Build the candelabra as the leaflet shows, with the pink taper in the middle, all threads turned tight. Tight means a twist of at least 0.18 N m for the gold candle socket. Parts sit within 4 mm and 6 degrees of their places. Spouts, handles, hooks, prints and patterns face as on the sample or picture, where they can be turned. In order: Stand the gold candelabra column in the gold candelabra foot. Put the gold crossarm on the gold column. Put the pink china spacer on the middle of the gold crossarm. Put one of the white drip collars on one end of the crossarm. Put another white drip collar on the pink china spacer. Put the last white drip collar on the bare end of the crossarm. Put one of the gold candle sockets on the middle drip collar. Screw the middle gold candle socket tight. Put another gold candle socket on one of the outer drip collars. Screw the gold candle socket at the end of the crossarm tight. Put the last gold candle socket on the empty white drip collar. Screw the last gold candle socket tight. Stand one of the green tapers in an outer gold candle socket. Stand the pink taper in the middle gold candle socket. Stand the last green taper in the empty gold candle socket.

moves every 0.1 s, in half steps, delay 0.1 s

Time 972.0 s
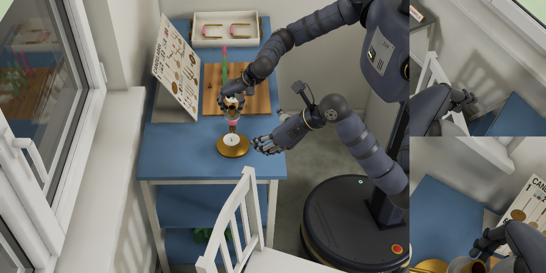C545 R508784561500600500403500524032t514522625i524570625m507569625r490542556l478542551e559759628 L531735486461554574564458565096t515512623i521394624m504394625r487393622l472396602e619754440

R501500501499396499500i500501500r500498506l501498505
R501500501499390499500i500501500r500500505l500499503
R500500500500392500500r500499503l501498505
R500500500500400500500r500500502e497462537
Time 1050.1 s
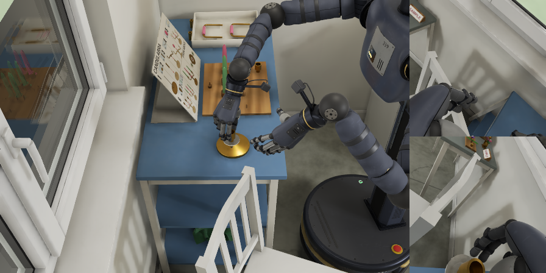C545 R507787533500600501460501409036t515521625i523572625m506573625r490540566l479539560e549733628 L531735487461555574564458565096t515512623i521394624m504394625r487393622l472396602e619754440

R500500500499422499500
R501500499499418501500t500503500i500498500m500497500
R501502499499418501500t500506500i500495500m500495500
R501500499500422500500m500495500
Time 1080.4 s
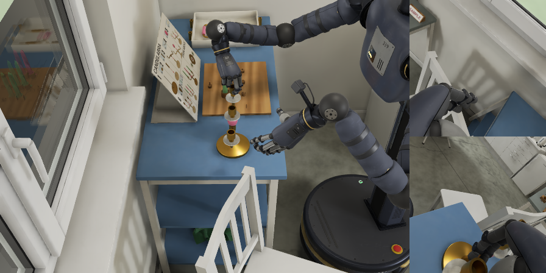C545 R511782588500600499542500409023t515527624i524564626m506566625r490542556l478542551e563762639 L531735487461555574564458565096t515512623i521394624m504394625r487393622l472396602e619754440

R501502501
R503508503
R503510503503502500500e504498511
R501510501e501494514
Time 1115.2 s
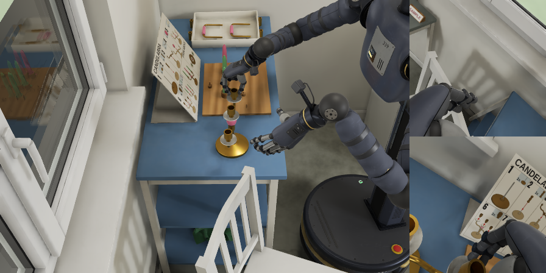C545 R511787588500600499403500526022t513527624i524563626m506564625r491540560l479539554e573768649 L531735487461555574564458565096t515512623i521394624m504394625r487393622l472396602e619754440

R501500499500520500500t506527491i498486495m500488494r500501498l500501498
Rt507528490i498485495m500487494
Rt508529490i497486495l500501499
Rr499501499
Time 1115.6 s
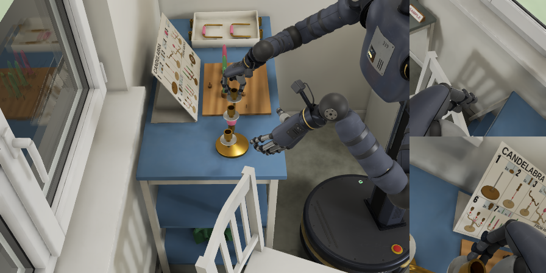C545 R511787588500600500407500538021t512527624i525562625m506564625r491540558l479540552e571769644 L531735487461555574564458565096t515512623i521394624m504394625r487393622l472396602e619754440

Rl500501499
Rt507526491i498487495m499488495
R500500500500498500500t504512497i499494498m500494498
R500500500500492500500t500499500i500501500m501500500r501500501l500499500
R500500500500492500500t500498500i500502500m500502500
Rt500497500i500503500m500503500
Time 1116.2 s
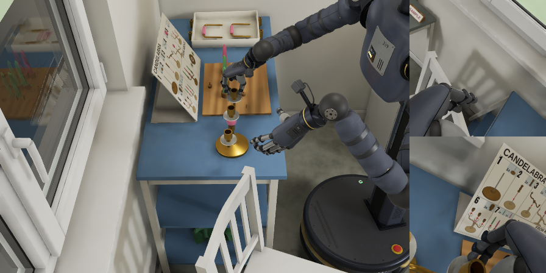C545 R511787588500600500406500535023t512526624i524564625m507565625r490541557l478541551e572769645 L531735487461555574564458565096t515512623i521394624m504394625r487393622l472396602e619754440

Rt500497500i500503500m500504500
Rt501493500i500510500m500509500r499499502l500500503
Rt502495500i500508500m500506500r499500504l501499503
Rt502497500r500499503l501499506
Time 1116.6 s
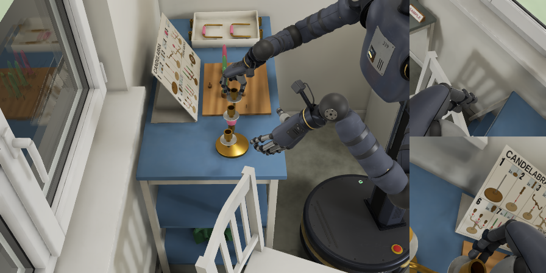C545 R511787588500600500406500534033t512522624i524569625m507570625r491541558l478540552e572769646 L531735487461555574564458565096t515512623i521394624m504394625r487393622l472396602e619754440

Rt502501500i499500500r500500502
R501500501r500500502
R501500501501498499500t501502500i500498500m500499500r500500505l500500503
R501498501501480499500t501504500i500498500m500498500r500500504l500500502
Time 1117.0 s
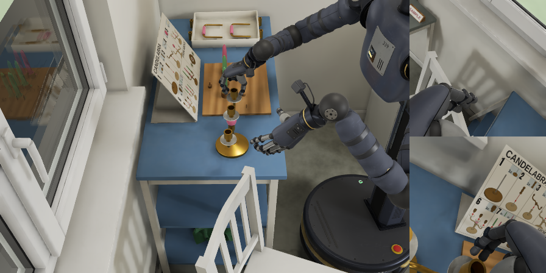C545 R511787588500600500406500534039t515520624i524573625m507574625r490540562l479539558e572769646 L531735487461555574564458565096t515512623i521394624m504394625r487393622l472396602e619754440

R501498501500454500500t500500501i500499500m500499500
R501500501499448501500t500500501
R500500503499458501500t500501500i500498500m500499500
R500500500500452500500t500506500i500495500m500495500
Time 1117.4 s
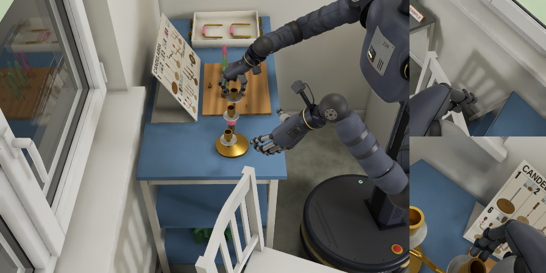C545 R511787588500600500400500508036t515521625i524572625m507572625r490540566l479539559e574767652 L531735487461554574564458565096t515512623i521394624m504394625r487393622l472396602e619754440

R501500499500436500500t500506500i500495500e512472550
R500498500500448500500t500505500i500495500m500495500
Rt500501500i500495500m500495500
R500500500497496500500i500499500m500495500
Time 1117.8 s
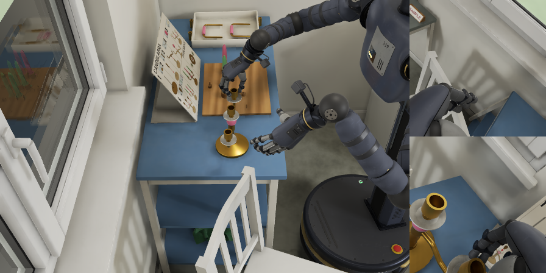C545 R512787588500600501405500470027t515526625i524567626m507567625r490540566l479539559e576763661 L531735487461554574564458565096t515512623i521394624m504394625r487393622l472396602e619754440

R500500500t500504499i500498500m500499500
Rt501517496i499493498m499495498r500500499l500500499
Rt502524492i498489496m499492496r500500497l501500497
R500500500500512500500t502523493m499491496
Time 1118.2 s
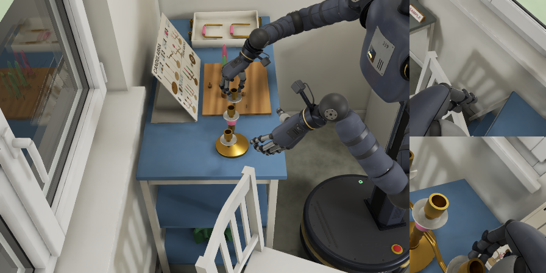C545 R511787588500600500405500468024t515526625i524565626m506566625r490540566l479539559e576763661 L531735487461555574564458565096t515512623i521394624m504394625r487393622l472396602e619754440

R500500500500528500500i498488497m500490496r500500497
R500498500500542500500t503524492i498487496m500489496r500500497l500500497
R499498501501552499500t505527491i498486496m500488495
R499500501501556499500t506530489i498485495m499486494r500500497
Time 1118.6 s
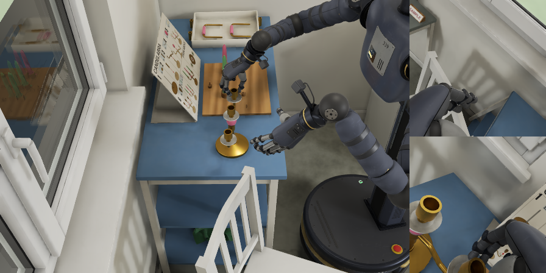C545 R512787588500600499401500486022t513528624i524565625m506565625r490540562l479539556e575765658 L531735487461555574564458565096t515512623i521394624m504394625r487393622l472396602e619754440

R499500501500556500500t507530489i497485495r500500497l500501498
R500500503501550501500t508531488l500501498
R500498503503544500500t510530488r500501498l500501498
R500498503501530499500
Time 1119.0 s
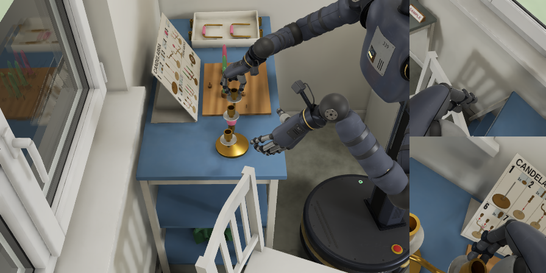C545 R511787588500600499403500525021t510528624i524563625m506565625r491540558l479540553e572768648 L531735486461554574564458565096t515512623i521394624m504394625r487393622l472396602e619754440

hold
Rt512530489m500485494r499501499l500501499
hold
R501500501500500500500t513530489r499501499l500501499
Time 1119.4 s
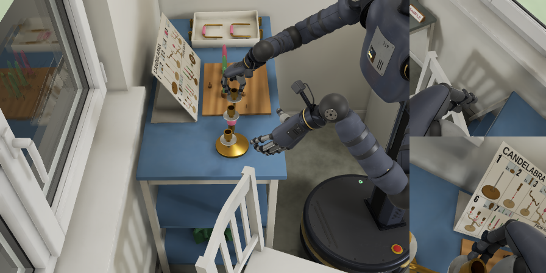C545 R511787588500600500407500538021t510528624i524563625m506565625r490542557l478541551e571769644 L531735486461554574564458565096t515512623i521394624m504394625r487393622l472396602e619754440

hold
Rt514531488i497485495r500502499
hold
hold
R500500503500496500500t507516496i498492498m500492497r500499500
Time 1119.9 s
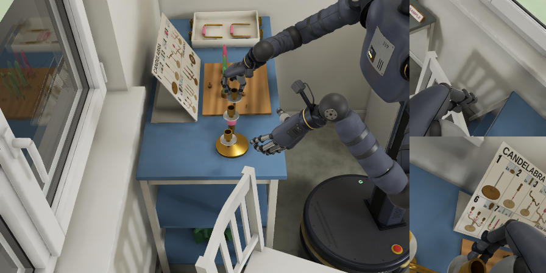C545 R512787588500600500407500537021t511528624i525564625m506565625r490543556l478542551e571769644 L531735487461555574564458565096t515512623i521394624m504394625r487393622l472396602e619754440

R500500503500492500500t499500500i499500500m500499500
R500500503500494500500t500499500i500501500m500502500
Rt500498500i500502500m500503500
Rt500497500i500503500m500504500
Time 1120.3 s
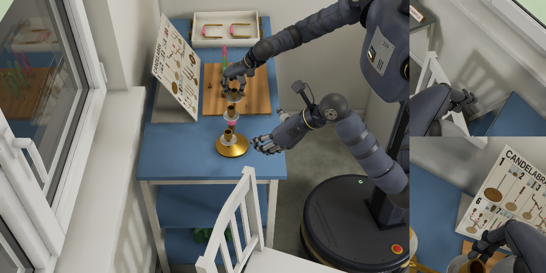C545 R511787588500600500406500533025t511526624i525566626m506567625r490542556l478542551e572769646 L531735487461555574564458565096t515512623i521394624m504394625r487393622l472396602e619754440

Rt501493500i500508500m500507500r500499502l500499501
Rt503492500i499508500r500499504l501498505
Rt503495500l500499504
Rt503499500r500499506l501498504
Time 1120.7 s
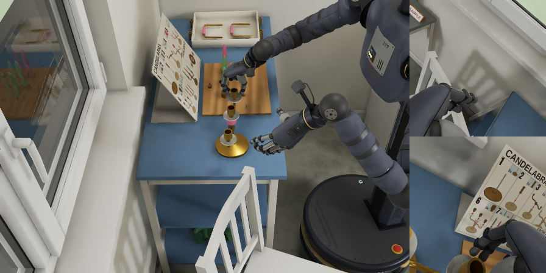C545 R511787589500600500406500533040t513519625i524573626m507574625r490541559l478540554e572769646 L531735487461555574564458565096t515512623i521394624m504394625r487393622l472396602e619754440

R500498500500494500500t501503500i500498500m500498500l501499504
R500498500500472500500t501503500m500498500r500499504l501499504
R500500500500452500500r500500502
R501500501500460500500r500500502
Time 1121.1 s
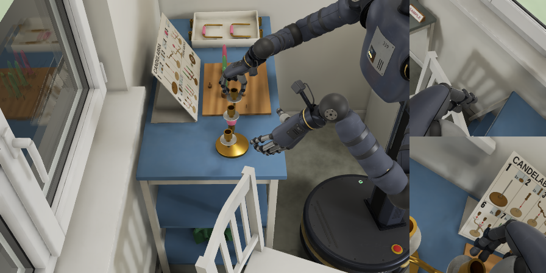C545 R511787588500600500402500520037t515521624i524572626m506572625r490540564l479539558e572769648 L531735486461554574564458565096t515512623i521394624m504394625r487393622l472396602e619754440

R501498501500472500500t500504500i500494500m500496500
R500500500500456500500t500505500m500495500
R499500499500440500500t500505500i500493500m500495500
R500500500500458500500t500505500i500493500m500495500
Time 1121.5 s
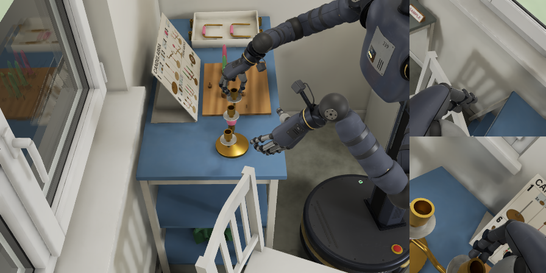C545 R511787588500600501401500487028t515525625i524567626m506568625r490540566l479539559e575766655 L531735486461554574564458565096t515512623i521394624m504394625r487393622l472396602e619754440

R500498503499484501500t500500499i500493500m500495500
Ri500498499m500498500
Rt500512497i498492497m500496498r500500499
Rt502524493i498488495m499492496r500500497l500501498
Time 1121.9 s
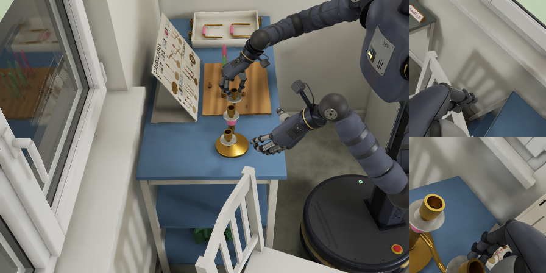C545 R511787588500600500403500474026t515524624i525564627m506565626r490540566l479539559e576764659 L531735487461555574564458565096t515512623i521394624m504394625r487393622l472396602e619754440

R501500501500504500500t503532489i497483494m499488494l501500497
R501500501500516500500r500500497l501500497
R500498500500530500500t503529490m500488495r500500497l501501498
R499500501500540500500r500500497l500500498
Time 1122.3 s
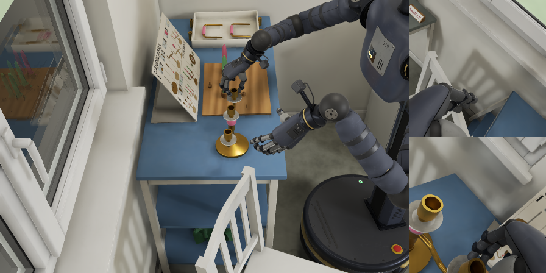C545 R512787588500600500402500482021t514528624i524564626m506565625r490540562l479539556e576765659 L531735487461555574564458565096t515512623i521394624m504394625r487393622l472396602e619754440

R500500503500546500500r500500497l500500498e484508467
R500500503501550499500
R500500503501550499500t510529490m499486494r500501497l500501498
R502498504500546500500
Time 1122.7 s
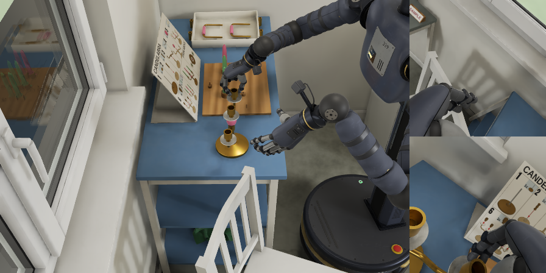C545 R511787588500600500401500516020t508528623i524562625m507566625r490540559l479539554e573767651 L531735486461555574564458565096t515512623i521394624m504394625r487393622l472396602e619754440

R500498506500538500500t514529490i497486495l500501498
R502500504500524500500
Rt516529490m498485494r499501499l500501499
hold
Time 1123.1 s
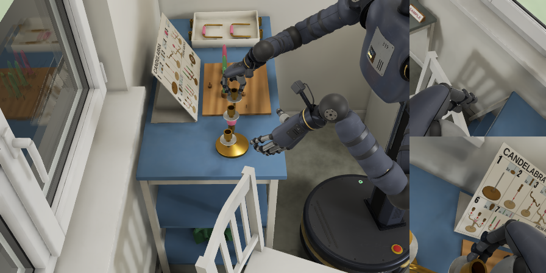C545 R511787588500600499407500538020t507529623i525561625m507566625r490541557l478541552e571770644 L531735486461554574564458565096t515512623i521394624m504394625r487393622l472396602e619754440

Rt518529489m498484493r500501499l500501499
R501500501500500500500
Rt518529489i496485495m500485494r500502499
hold
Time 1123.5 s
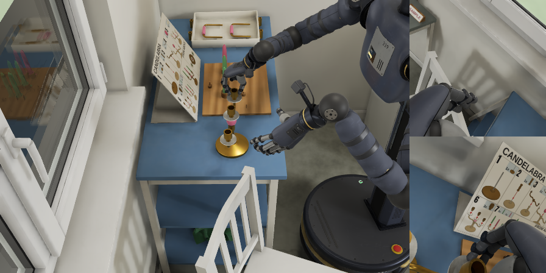C545 R511787588500600499407500537020t509529623i525562625m506565625r490542556l478542551e571770644 L531735487461554574564458565096t515512623i521394624m504394625r487393622l472396602e619754440

hold
R499500501501496499500t513525492i496486495m499487495
R500500503501492499500t507511498i498494498m499495498
Rt499500500i500501500m500501500
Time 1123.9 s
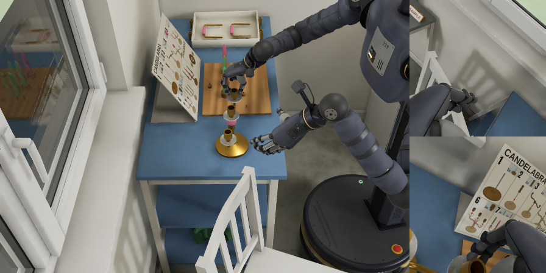C545 R511787588500600500406500534021t510528624i525562626m506565625r490543555l478542551e572769645 L531735487461554574564458565096t515512623i521394624m504394625r487393622l472396602e619754440

Rt500498500i500502500m500502500
Rt500497500i500503500m500503500
R500500500500500500500t501497500i500503500m500504500
Rt503492500i500511499m500509500r500500503l500499503
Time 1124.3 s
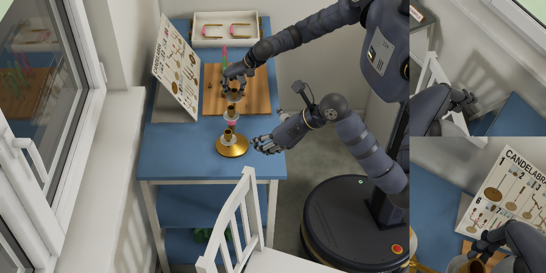C545 R512787589500600500406500533027t509525624i526566626m506568625r490543555l478542551e572769646 L531735487461555574564458565096t515512623i521394624m504394625r487393622l472396602e619754440

Rt504494500i499510499m500505500r500498506
Rt504496500i498506499m500503500r500497507l501498506
R500496500r500499504l501499503
R500480500t502500500i499499500r500500503
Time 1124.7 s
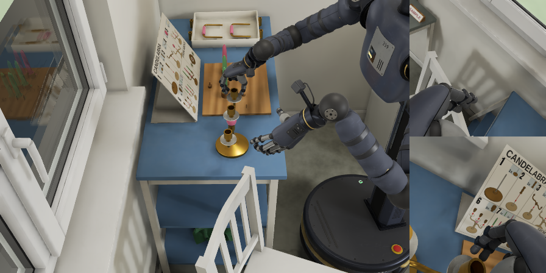C545 R511787588500600500406500533041t513519624i524575625m506574625r490541562l478540555e572769646 L531735487461555574564458565096t515512623i521394624m504394625r487393622l472396602e619754440

R500462503500502500500r500500502l500500502
R500448516496510504500r500500502
R496444531491518508500t501504500i500497500m500496500r500499502l500499503
R491460561488526508500i500496500r500499502
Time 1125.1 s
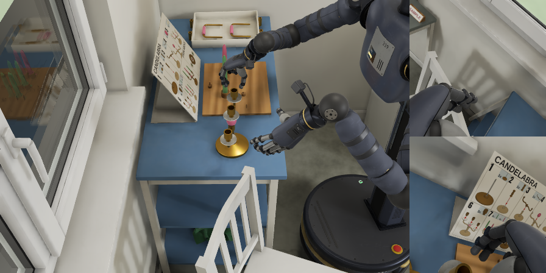C545 R511780590499600499407499536040t515519624i524574625m506574625r490541564l478540557e570767645 L531735487461555574564458565096t515512623i521394624m504394625r487393622l472396602e619754440

R487478587486528509500t500501500i500501500m500499500
R485488599488530511500t501507499i500497500m500497499r500500499l501500500e534496562
R485488599488530511500t500501500i500498500m500499500r499500500e535492560
R486488597488530511500t500505500m500497500r500500499
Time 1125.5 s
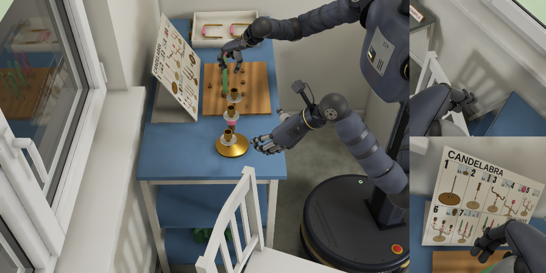C545 R508773609489599489418497557031t515525624i524571625m506570625r490540565l479539559e574766655 L531735487461555574564458565096t515512623i521394624m504394625r487393622l472396602e619754440

R486490594487530512500t499498501m500501501r500500501
R487498590487530512500
R489510579488528511500m500501500
R494536549489528509500t500499500
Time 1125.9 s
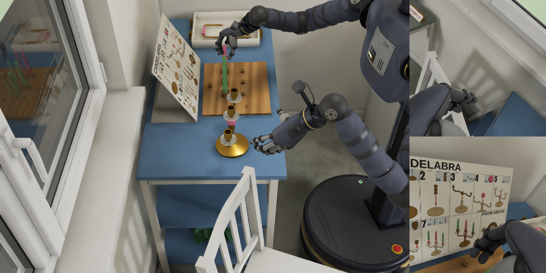C545 R504772628478596483433498574031t515524624i524570625m506570626r490540566l479539559e583766665 L531735487461554574564458565096t515512623i521394624m504394625r487393622l472396602e619754440

R498560520491524508500
R500558503493516505500e527524500
R501542499
R501522499
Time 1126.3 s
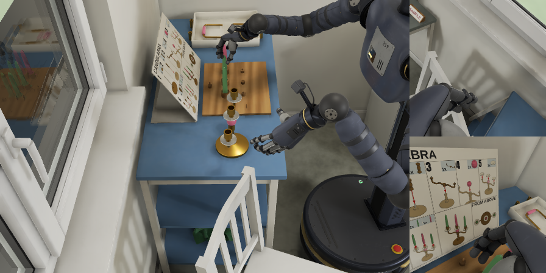C545 R504782633471594480444500583032t515523624i524570625m506570625r490540566l479539559e590770667 L531735487461555574564458565096t515512623i521394624m504394625r487393622l472396602e619754440

hold
R500500500
hold
R500502500
R500516500499502501500
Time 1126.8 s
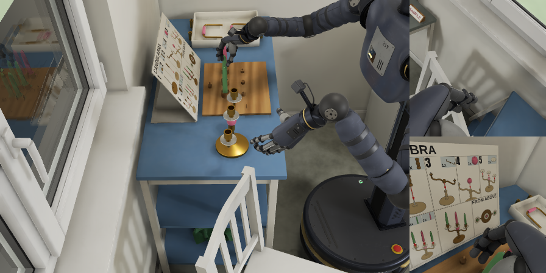C545 R504784633471594480445500583032t515523624i524570625m506570625r490540566l479539559e591771667 L531735487461555574564458565096t515512623i521394624m504394625r487393622l472396602e619754440

R500530500
R500540500
R500544500
R501544499
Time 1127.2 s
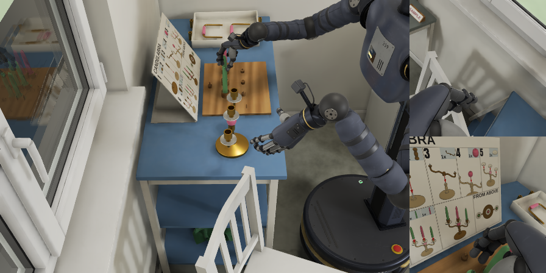C545 R503791633470593480445500584032t515523624i524570625m506570625r490540566l479539559e593773666 L531735487461555574564458565096t515512623i521394624m504394625r487393622l472396602e619754440

R501542501
R500538500
R500532500t500504500i500497500m500496500
R500520500t500505500m500495500
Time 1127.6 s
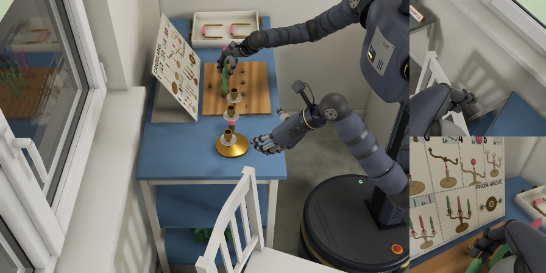C545 R504800633470593480445500584031t515523624i524570625m506570625r490540566l479539559e597776666 L531735487461555574564458565096t515512623i521394624m504394625r487393622l472396602e619754440

Rt500505500i500496500m500495500
Rt500504500i500496500m500495500
Rt500504500m500495500
Rt500504500i500496500m500495500
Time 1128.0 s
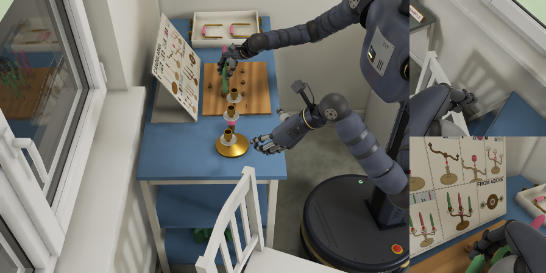C545 R504802633470593480445500584020t515529624i524565625m506563625r490540566l479539559e597776665 L531735487461555574564458565096t515512623i521394624m504394625r487393622l472396602e619754440

R500500500t500504500i500496500m500495500
Rt500499500i500496500m500499500
Rt500499500i500496501
Ri500496500m500501499
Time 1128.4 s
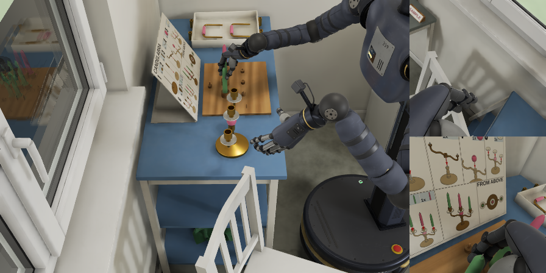C545 R504802633470593480445500584015t515530625i524560625m506561626r490540566l479539559e597776665 L531735487461555574564458565096t515512623i521394624m504394625r487393622l472396602e619754440

Ri500495500
Rt500503500i500498500m500499500
Rt500508498i499497499m500497499r500500499
Rt501509498m500496499r500500497l500500498
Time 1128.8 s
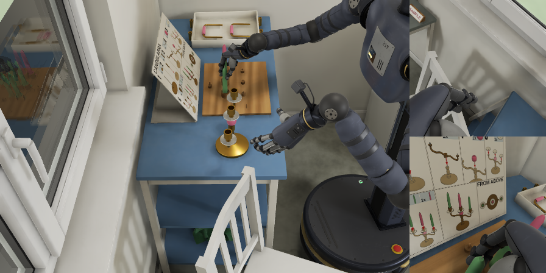C545 R504802633470593480445500584014t515530625i524558626m506561625r490540566l479539559e597776665 L531735487461555574564458565096t515512623i521394624m504394625r487393622l472396602e619754440

Rt501509498i499496498
Rt501509497i499495498m500496498r500500497l501500497
Rt501510497i499494498m500495498r500500497
Rr500500497l501501497
Rr500500497
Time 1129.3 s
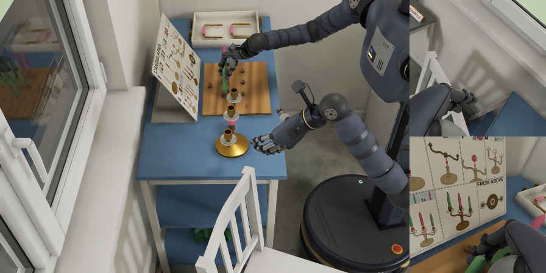C545 R504802633470593480445500584012t515532624i524558625m506560625r490540563l479539556e597777665 L531735487461555574564458565096t515512623i521394624m504394625r487393622l472396602e619754440

Rr500500497l500500498
R500496500r500501497l500500498
R500480500e495490509
R500462500
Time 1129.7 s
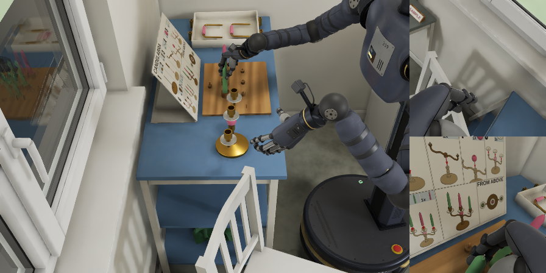C545 R504802633470593480445500584012t515532624i524558625m506560625r490540559l479539553e597776665 L531735487461555574564458565096t515512623i521394624m504394625r487393622l472396602e619754440

R500444494501494501500r499501498l500501499
R495434482500490500500
R486440453501486499500
R477454423501482499500r500502499l500501499
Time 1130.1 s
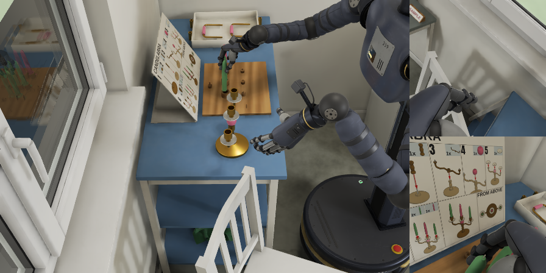C545 R503791631470593479442500582012t515532624i524558625m506560625r490541557l479540552e593773666 L531735487461555574564458565096t515512623i521394624m504394625r487393622l472396602e619754440

R470460410501480499500
R472460408501480499500e440490447
R475458408500480500500e443486447
R476460409500480500500e446484444
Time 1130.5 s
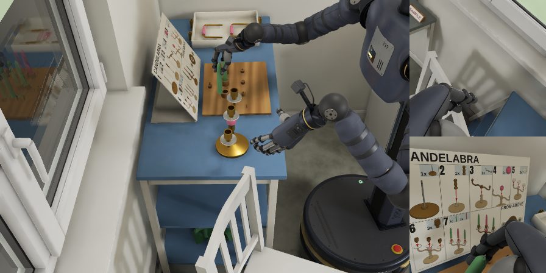C545 R498781613475594477431500573012t515532624i524558625m506560625r490543556l478541551e581772656 L531735487461555574564458565096t515512623i521394624m504394625r487393622l472396602e619754440

R479460409500480500500e448482441
R483458408501482499500e452480439
R490458406501482499500e457478437
R497458407500480500500
